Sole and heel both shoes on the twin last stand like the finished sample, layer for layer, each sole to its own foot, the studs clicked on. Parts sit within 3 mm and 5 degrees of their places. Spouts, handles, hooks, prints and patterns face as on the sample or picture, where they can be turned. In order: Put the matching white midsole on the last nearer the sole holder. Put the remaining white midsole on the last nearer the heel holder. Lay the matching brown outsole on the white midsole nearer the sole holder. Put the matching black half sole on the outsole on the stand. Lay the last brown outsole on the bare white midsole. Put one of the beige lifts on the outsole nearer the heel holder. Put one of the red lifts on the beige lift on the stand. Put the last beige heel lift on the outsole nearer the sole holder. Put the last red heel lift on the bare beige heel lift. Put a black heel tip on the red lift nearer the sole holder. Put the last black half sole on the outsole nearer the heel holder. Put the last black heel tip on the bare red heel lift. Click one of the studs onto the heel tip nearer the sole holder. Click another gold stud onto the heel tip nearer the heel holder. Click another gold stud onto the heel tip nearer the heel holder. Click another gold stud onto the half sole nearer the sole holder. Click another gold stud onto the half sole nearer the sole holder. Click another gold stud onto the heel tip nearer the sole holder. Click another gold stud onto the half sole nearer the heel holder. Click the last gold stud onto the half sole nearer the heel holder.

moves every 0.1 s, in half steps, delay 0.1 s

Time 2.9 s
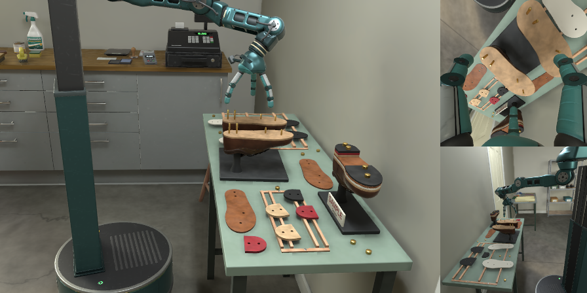C523 R534599589500600500594500533148t500416653i573542653m427542653e491523617

hold
R502500500
R511500496499500496500
R524500492496498489500
R537498486493498483500
R552492480492498476500e493530503
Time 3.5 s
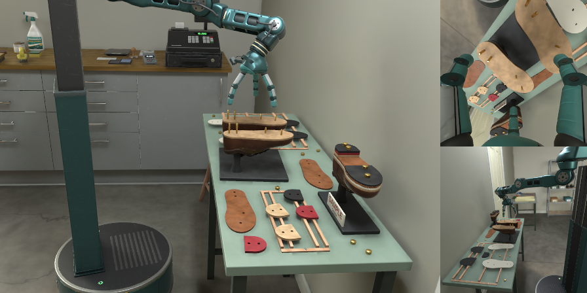C523 R537599588505600498594496534148t500416653i573542653m427542653e491524617

R561488478491498472500e489550504
R561484476489498470500e489548502
R561478476487498467500e489544504
R556474479487498467500e487546504
R548472482487498469500e487544506
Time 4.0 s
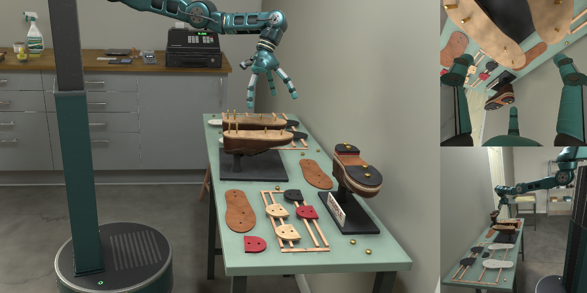C523 R553595582531594489590475537148t500416653i573542653m427542653e490534618

R537472486488498474500
R526476490491498478500
R517484495494498485500
R509492497
hold
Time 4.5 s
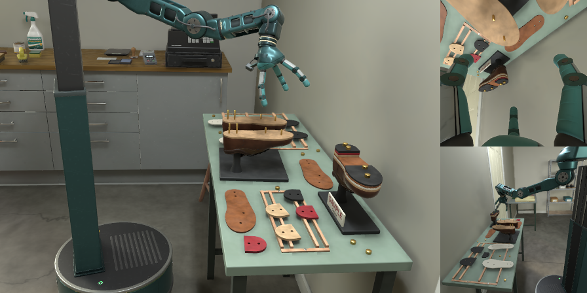C523 R561589579549586482583461541148t500416653i573542653m427542653e487543619

hold
R500500500
hold
R501502508498498500500t500505500i496498500m504498500
R500508526496492501500t500510500i491495500m509495500
R499518553491484505500t500511500i490494500m510494500
